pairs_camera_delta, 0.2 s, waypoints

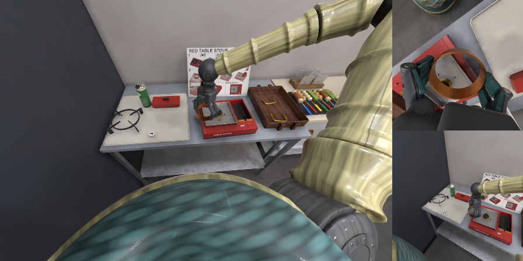R 49 -101 709, -1 60 80, -73 -56 41, 103. Head -17 53. Camera 654, 0 -61 -80

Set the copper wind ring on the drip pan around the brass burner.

position x=+50 y=-8 z=+22 rotation rx=+0.0 ry=+0.5 rz=-0.3 grip=-10
